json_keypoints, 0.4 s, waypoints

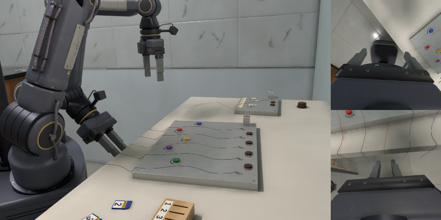R 266 -175 776, 50 -50 -71, -71 -71 0, 30. L 446 0 951, 0 0 -100, 0 -100 0, 110. Camera 109 -913 1096, 36 89 -27, 92 -39 -6
{"right": {"points": [206.4, -114.9, 860.6, 283.9, -157.2, 775.5, 248.5, -192.5, 775.6]}, "left": {"points": [445.9, -0.3, 1070.6, 445.7, -65.2, 950.6, 445.7, 64.8, 950.7]}}

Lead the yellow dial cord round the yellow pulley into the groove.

{"right": {"points": [221.3, -131.7, 842.2, 297.7, -175.1, 757.2, 264.5, -208.3, 757.2]}, "left": {"points": [446.0, -0.4, 1070.6, 445.9, -65.2, 950.5, 445.9, 64.8, 950.6]}}
